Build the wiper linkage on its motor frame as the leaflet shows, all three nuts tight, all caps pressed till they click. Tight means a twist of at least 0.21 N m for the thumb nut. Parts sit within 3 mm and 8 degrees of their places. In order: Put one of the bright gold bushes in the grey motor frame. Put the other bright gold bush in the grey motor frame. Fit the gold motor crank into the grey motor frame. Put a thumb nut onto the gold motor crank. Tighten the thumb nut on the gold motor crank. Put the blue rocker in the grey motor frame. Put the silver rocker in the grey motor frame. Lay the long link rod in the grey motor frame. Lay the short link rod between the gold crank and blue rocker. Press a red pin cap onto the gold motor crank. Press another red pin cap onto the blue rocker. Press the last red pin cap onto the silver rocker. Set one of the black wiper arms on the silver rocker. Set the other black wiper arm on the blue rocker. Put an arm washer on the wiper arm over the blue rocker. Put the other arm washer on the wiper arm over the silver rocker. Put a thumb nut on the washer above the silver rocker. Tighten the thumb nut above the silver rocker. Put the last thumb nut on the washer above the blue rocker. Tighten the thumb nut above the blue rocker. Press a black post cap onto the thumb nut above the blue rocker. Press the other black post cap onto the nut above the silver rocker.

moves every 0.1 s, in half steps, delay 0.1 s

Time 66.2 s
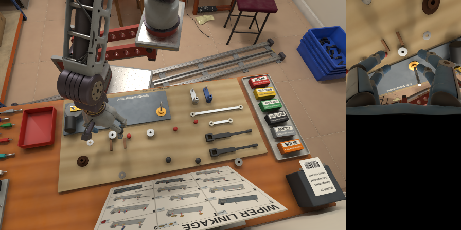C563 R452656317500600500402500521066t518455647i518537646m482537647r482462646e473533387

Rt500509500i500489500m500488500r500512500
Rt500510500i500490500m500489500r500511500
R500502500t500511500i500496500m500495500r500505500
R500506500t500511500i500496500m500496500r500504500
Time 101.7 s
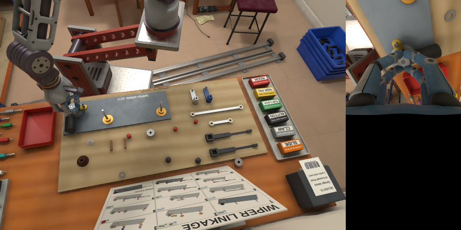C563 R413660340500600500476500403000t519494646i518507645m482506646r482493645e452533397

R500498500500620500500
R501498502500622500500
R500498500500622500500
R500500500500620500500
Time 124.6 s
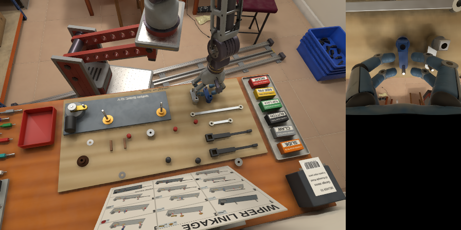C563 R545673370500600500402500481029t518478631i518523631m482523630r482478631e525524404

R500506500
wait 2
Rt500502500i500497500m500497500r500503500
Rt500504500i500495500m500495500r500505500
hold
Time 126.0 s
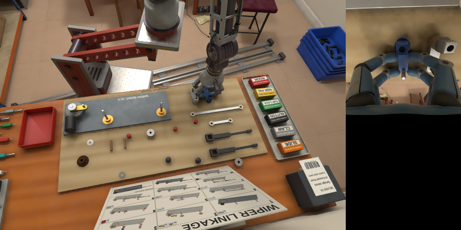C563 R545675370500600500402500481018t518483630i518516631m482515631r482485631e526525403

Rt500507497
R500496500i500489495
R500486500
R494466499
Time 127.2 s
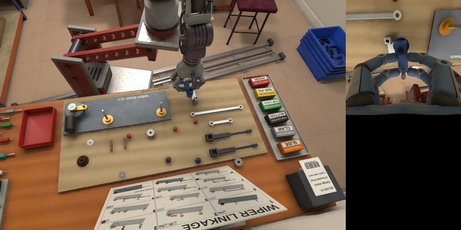C563 R518656364500600500402500481015t518483630i518514630m482514630r482485630e505514414

R377470471
R377476471
R375484470
R373492472
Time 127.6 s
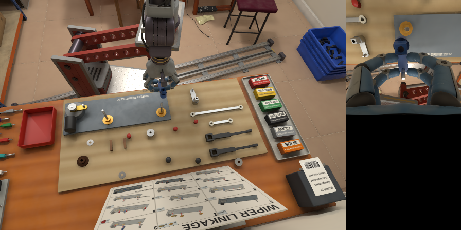C563 R493650358501600500402500481015t518483630i518514630m482514630r482485630e493512417

R373496472501502502500
R372500470
R373500469
R386500472
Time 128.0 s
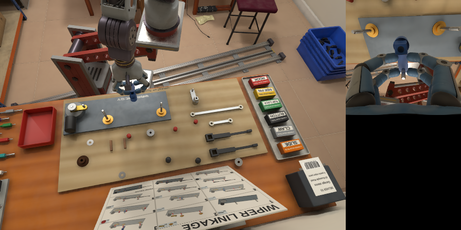C563 R466648353501600500402501482015t518483630i518514630m482514630r482485630e482515413

R409500478
R441502485
R473500492
R494500499
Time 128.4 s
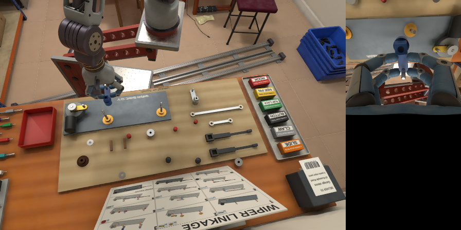C563 R447648348501600500402501482015t518483630i518514630m482514630r482485630e473518409

hold
hold
hold
R492504489498502501500
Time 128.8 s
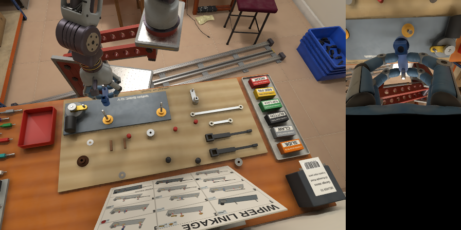C563 R447648348500600500402500482015t518483630i518514630m482514630r482485630e473518409

R485508479498504501500
R484512477500504500500
R487510482
R492514489500502500500
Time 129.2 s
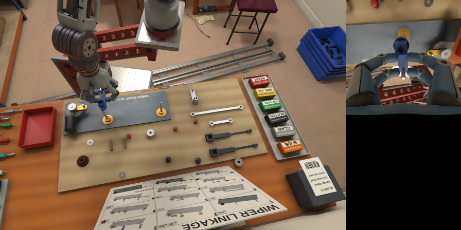C563 R444650344500600500401500484015t518483630i518514630m482514630r482485630e471520406

R495514493
R499516498
R500516500
hold
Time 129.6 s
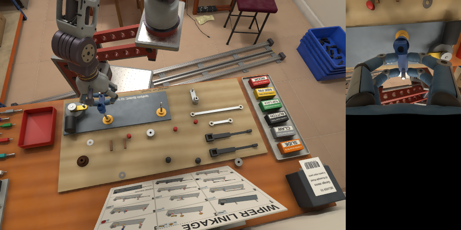C563 R443653343500600500401500485015t518483630i518514630m482514630r482485630e470522403

R500504500
hold
hold
R500518500
R500540500
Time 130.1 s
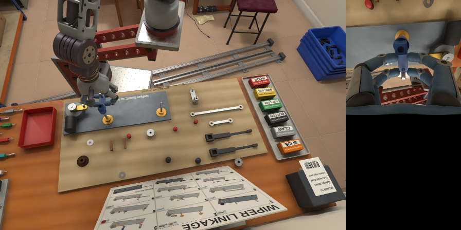C563 R443655343500600500401499485015t518483630i518514630m482514630r482485630e470523402

R500558500
R500562500
R500552500
R500536500
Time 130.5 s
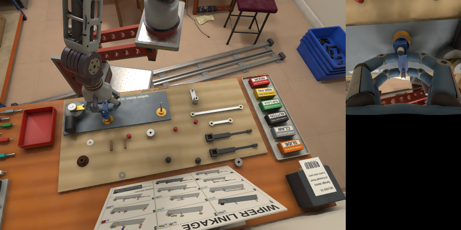C563 R443666343500600500401500485015t518483630i518514630m482514630r482485630e467527397

R500518500
R500506500
hold
hold
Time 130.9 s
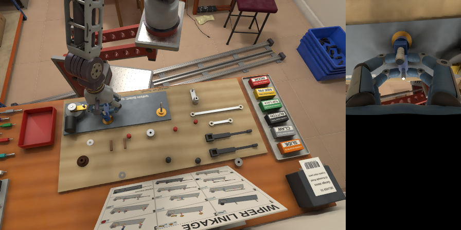C563 R443669343500600500401500484015t518483630i518514630m482514630r482485630e466530394

Rt500503499i500494498m500494497r500507497
Rt500501500i500499500m500499500r500501500
Rt500499500i500501500m500501500r500499500
hold
Rt500499500i500501500m500502500r500498500
Rt500499500i500501500r500498500
Rt500495500i500505500m500505500r500495500
Rt500493501i500507500m500506500r500494500
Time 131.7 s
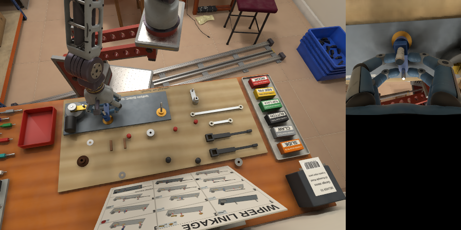C563 R443670343500600500401500484019t518481630i518516631m482516630r482483630e466530394

Rt500496500i500506500
Rt500499500i500503500
Rt500502500
hold
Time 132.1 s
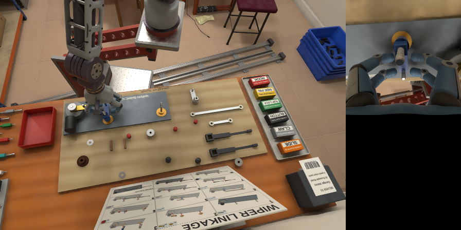C563 R443670343500600500401500485030t518477630i518523631m482522630r482478630e466530394

R500486500t500501500
R500462500
R514440502
R538430510
R571446518
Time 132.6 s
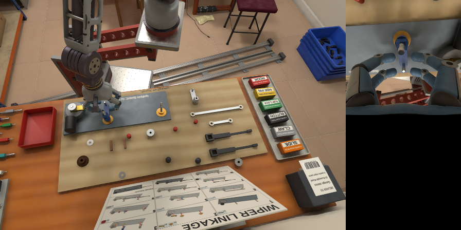C563 R444663343499600499401499485029t518478630i518523631m482522630r482477630e468526398

R599476526
R614500530502498499500
R618506532
R619508531
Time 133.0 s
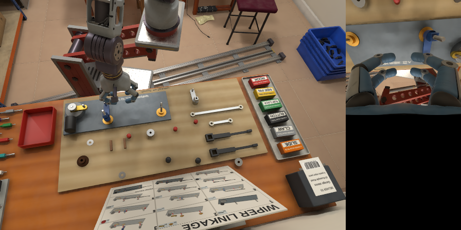C563 R462656348499600500401499484029t518478630i518523631m482522630r482477630e479519405

R619508531500498500500
R619508531
R618508530499498498500
R618510530500498497500
